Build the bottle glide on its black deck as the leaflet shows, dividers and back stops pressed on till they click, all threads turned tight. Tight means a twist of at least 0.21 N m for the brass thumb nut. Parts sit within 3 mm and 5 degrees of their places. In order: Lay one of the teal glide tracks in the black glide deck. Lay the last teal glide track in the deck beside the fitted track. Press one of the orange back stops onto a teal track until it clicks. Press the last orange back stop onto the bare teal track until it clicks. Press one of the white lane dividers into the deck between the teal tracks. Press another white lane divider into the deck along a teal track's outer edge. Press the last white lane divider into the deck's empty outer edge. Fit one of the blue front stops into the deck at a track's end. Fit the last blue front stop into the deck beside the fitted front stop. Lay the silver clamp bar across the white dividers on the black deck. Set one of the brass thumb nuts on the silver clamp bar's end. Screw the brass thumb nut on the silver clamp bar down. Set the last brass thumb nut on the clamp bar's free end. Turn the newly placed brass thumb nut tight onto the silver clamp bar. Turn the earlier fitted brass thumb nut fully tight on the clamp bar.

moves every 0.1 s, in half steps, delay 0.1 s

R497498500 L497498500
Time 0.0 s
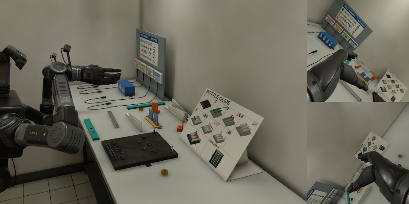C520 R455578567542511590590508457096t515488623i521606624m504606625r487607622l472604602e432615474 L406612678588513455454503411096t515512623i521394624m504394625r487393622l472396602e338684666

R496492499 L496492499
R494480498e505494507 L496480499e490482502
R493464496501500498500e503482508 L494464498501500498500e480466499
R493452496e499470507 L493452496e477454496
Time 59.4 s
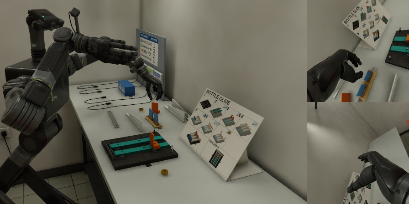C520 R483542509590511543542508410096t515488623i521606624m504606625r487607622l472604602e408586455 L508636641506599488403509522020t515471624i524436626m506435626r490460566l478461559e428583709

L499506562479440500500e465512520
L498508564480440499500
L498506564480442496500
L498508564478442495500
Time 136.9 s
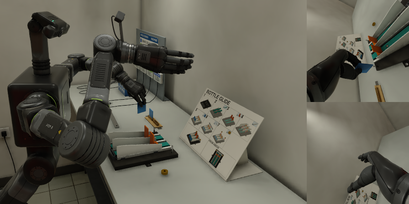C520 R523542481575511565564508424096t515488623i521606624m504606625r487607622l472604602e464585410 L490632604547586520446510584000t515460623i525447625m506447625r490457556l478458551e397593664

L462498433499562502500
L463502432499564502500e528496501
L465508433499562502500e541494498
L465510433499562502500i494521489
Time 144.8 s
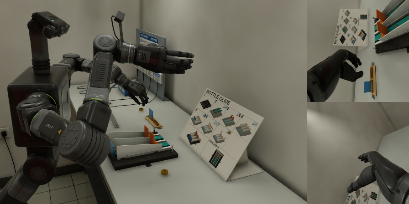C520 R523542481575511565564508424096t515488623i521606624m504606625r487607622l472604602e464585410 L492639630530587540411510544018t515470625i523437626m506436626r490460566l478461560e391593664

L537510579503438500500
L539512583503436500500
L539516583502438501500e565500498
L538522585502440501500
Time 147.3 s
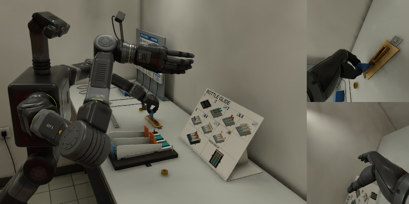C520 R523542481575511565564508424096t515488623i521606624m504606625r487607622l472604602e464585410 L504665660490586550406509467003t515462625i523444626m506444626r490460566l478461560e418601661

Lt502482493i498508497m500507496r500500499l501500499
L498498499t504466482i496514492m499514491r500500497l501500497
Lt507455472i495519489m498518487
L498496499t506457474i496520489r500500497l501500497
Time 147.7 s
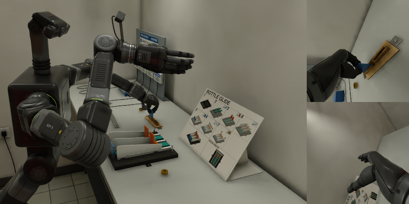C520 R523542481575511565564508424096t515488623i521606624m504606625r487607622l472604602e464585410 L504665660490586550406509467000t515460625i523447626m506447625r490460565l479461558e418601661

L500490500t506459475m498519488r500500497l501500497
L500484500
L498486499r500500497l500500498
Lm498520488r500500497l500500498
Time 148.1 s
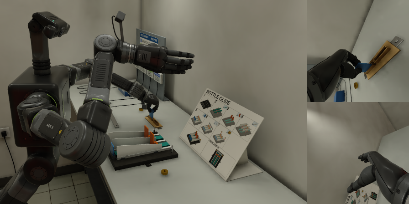C520 R523542481575511565564508424096t515488623i521606624m504606625r487607622l472604602e464585410 L504663660490586550406509467000t515459624i523446625m506446625r490460561l479461555e417600661

hold
hold
L500480500r500499498l500499499
L500458500500502500500
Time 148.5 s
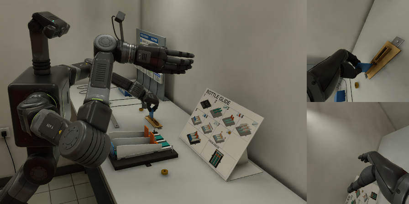C520 R523542481575511565564508424096t515488623i521606624m504606625r487607622l472604602e464585410 L504663660490586550406509467000t515459624i523446625m506446625r491460558l479461553e417600661

L498436499500514500500
L494424495500526500500t507459475r499499499l500499499
L487414484500542500500
L481412470500552500500
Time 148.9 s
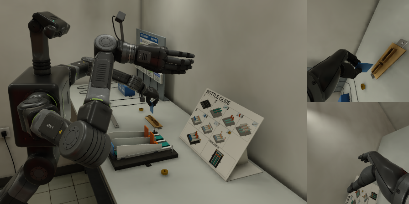C520 R523542481575511565564508424096t515488623i521606624m504606625r487607622l472604602e464585410 L504652659495586551403509476000t515459624i523446625m506446625r490459557l479460552e412597663

L468428451500560500500r500498499l500499499
L461448435498562499500
L456468425498562499500
L454482424500560500500
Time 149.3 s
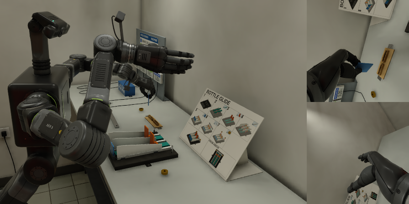C520 R523542482575511565564508424096t515488623i521606624m504606625r487607622l472604602e464586410 L499637650516586549402509516000t515458624i523446625m506446625r490458556l478458551e396594664

L456488425500562500500
L459490428498562499500
L459490428497562500500
L459490428499562502500e467502496
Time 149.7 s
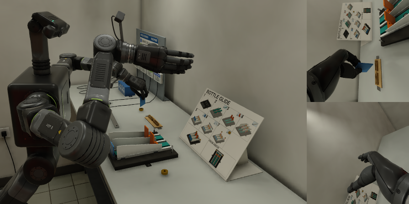C520 R523542481575511565564508424096t515488623i521606624m504606625r487607622l472604602e464586410 L490634634536585538418510556000t515458624i523446625m506446625r490457556l478458551e384593663

L460490429499562502500e479504497
L463492432497562500500e487506500
L463494432497562500500
L462500433499562502500
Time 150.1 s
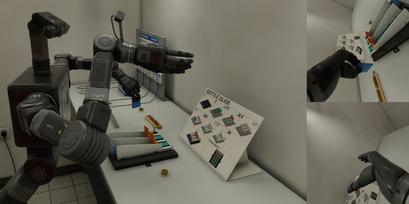C520 R523542481575511565564508424096t515488623i521606624m504606625r487607622l472604602e464585410 L483631619549585518450510586000t515458624i523446625m506446625r490457556l478458551e378593662

L463502432499562502500
L465504430499562502500
L465508433499562502500
L463512432499564502500
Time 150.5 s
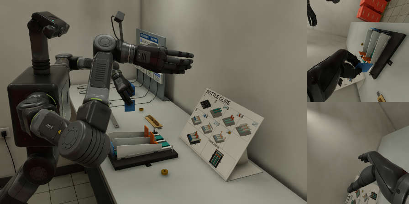C520 R523542481575511565564508424096t515488623i521606624m504606625r487607622l472604602e464585410 L475631605553585496490511599000t515458624i523446625m506446625r490457556l478458551e381593663

L465512430499562502500
L466512429499562502500
L465512428500562503500
L464512425500562503500
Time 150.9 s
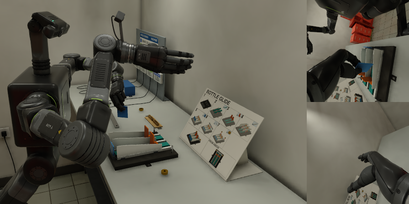C520 R523542481575511565564508424096t515488623i521606624m504606625r487607622l472604602e464585410 L467634589545585473534511593000t515458624i523446625m506446625r490457556l478458551e392593664

L463512423499562502500
L464516425499560502500e604502483
L466532426499560502500e610504476
L472546437500556500500e604512471
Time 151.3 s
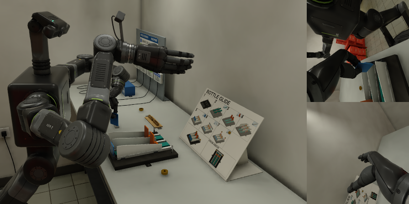C520 R523542481575511565564508424096t515488623i521606624m504606625r487607622l472604602e464585410 L458638571526585455575512565000t515458624i523446625m506446625r490457556l478458551e417594661

L480558456499550502500e590520469
L490560475499538502500
L495554490500526500500
L497540497498512499500
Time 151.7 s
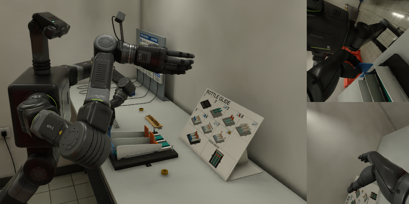C520 R523543481575511565564508424096t515488623i521606624m504606625r487607622l472604602e465586410 L454648563510585449591513540000t515458624i523446625m506446625r490457556l478458551e431597657

L499522502500504500500
hold
hold
L500498500
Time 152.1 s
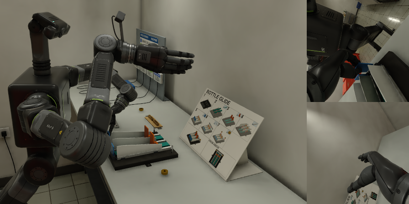C520 R523542481575511565564508424096t515488623i521606624m504606625r487607622l472604602e465586410 L454654562507585448593513534000t515458624i523446625m506446625r490457556l478458551e433600655

hold
L500500500498500499500
L500504500
L499508502496500499500
L499510502496502499500
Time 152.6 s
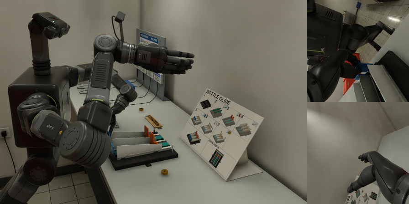C520 R523542481575511565564508424096t515488623i521606624m504606625r487607622l472604602e465586410 L454655562508585447593513534000t515458624i523446625m506446625r490457556l478458551e433600655

L499510502
L500510500
L500510500
L498508499
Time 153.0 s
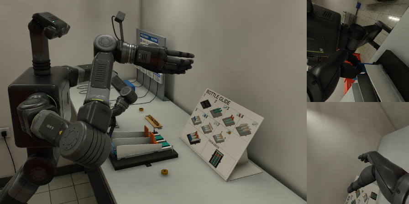C520 R523542481575511565564508424096t515488623i521606624m504606625r487607622l472604602e465586410 L454657562508584446593513533000t515458624i523446625m506446625r490457556l478458551e433602655

L498508499
L497510500
L499510502
L500510500
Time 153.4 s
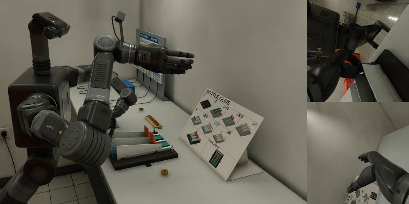C520 R523542481575511565564508424096t515488623i521606624m504606625r487607622l472604602e465586410 L454659562508584446593513533000t515458624i523446625m506446625r490457556l478458551e433603655

L500508500
L500508500
L499506502
L499504502
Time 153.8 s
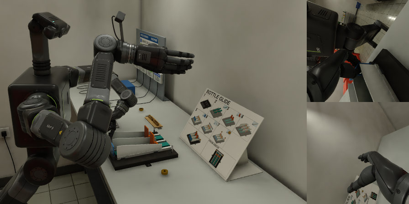C520 R523542481575511565564508424096t515488623i521606624m504606625r487607622l472604602e465586410 L454661562508584446593513533000t515458624i523446625m506446625r490457556l478458551e433604655

hold
hold
Lt504468483i497516492m499515491
Lt501489496i499506498m500506497
Lt500501500i499499500m500499500
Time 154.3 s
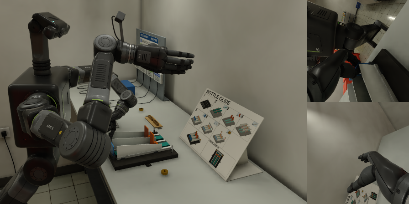C520 R523542481575511565564508424096t515488623i521606624m504606625r487607622l472604602e465586410 L454662562508584446593513533000t515459624i525446625m506446625r490457556l478458551e433604655

Lt500501500i497498500
Lt500501500i499498500m500498500
Lt500501500i499498500m500498500
Lt500506499i500494500m500494500r500501502l500501501
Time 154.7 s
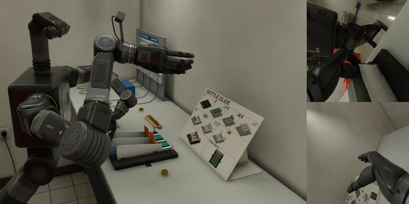C520 R523542481575511565564508424096t515488623i521606624m504606625r487607622l472604602e465586410 L454662562508584446593513533003t515462625i524444625m506444625r490457556l478458551e433604655

Lt500509499i500492500m500492500l501503503
Lt500507500i500494500m500494500r500501505l500501504
Li500498500m500498500l500501503
Lr500501506l501500506
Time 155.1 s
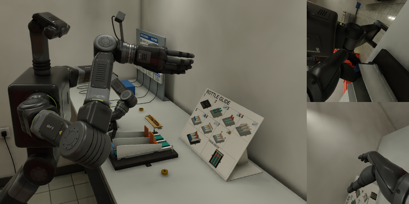C520 R523542481575511565564508424096t515488623i521606624m504606625r487607622l472604602e465586410 L454662562508584446593513533017t515469624i524437625m506437625r490458558l478460553e433604655

Lr500501505l501501504
L500498500r500501505l501500504
L500496500r500500502l500500502
L498490499r500500501
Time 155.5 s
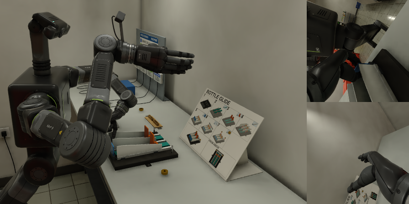C520 R523542481575511565564508424096t515488623i521606624m504606625r487607622l472604602e465586410 L454662562508584446593513533018t515470624i524437625m506437625r490460565l479461558e433604655

L498476499
L499460504500498500500t500503500i500497500m500497500e491476508
L497450516503484500500t500508500i500491500m500491500
L494448529504468501500t500509500i500490500m500490500
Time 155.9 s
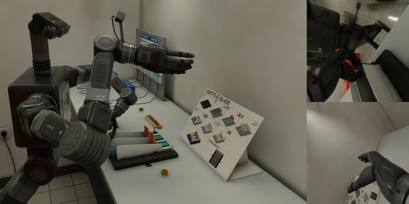C520 R523542481575511565564508424096t515488623i521606624m504606625r487607622l472604602e464586410 L454657563508584446593513534019t515470624i524437625m506436625r490460566l479461560e433602655

L491456548507454501500t500507500
L489464565510446503500
L489476572510442506500
L491482572508440506500
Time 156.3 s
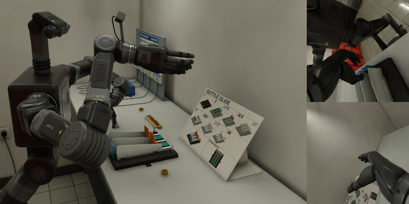C520 R523542481575511565564508424096t515488623i521606624m504606625r487607622l472604602e464586410 L453648572522587455579511560037t515479624i524427625m506427625r490460566l479461560e414596662

L493486567508440506500
L494486566509440508500
L495488564508442509500
L496488563505440510500
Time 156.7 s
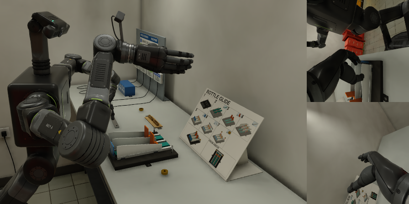C520 R523542481575511565564508424096t515488623i521606624m504606625r487607622l472604602e464586410 L452645587533590473545510588038t515479624i524427625m506427625r490460566l479461560e388594664

L496490560505440510500e408500479
L495490561504440511500
L498492561504442511500
L499496562502442513500
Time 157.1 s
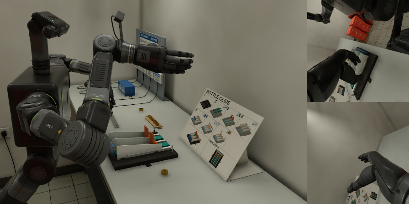C520 R523542481575511565564508424096t515488623i521606624m504606625r487607622l472604602e464585410 L451643601535593491503509600038t515479624i524427625m506426625r490460566l479461560e368593659

L499498560501442511500
L501500561499440510500
L499504562498440512500
L499506562498440512500
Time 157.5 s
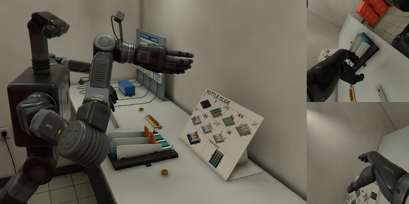C520 R523542481575511565564508424096t515488623i521606624m504606625r487607622l472604602e464585410 L450643615528596504461507592038t515479624i524427625m506426625r490460566l479461560e356591654

L499508562497440510500e469488478
L501508564495440509500
L501508567492440509500
L499508565492442509500
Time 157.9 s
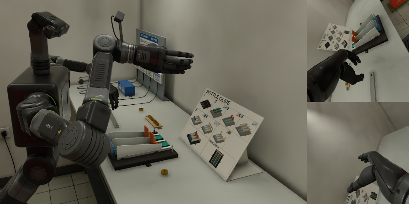C520 R523542481575511565564508424096t515488623i521606624m504606625r487607622l472604602e464586410 L449645628517598511426505567038t515479624i524427625m506426625r490460566l479461560e349588649

L500510568492442509500
L498512570492440506500e491486492
L500520568490440505500e497492497
L499530565490440505500e503496503
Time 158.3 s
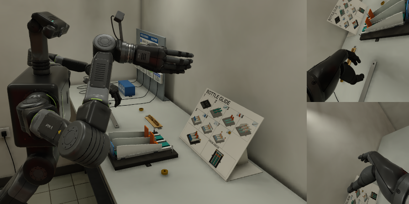C520 R523542481575511565564508424096t515488623i521606624m504606625r487607622l472604602e464585410 L448648644506599509403503525038t515479624i524427625m506426625r490460566l479461560e347583647

L500546555489442504500e512500508
L501556543490444502500e512510510
L500560524492450501500e514520512
L502556513494460500500e515526513
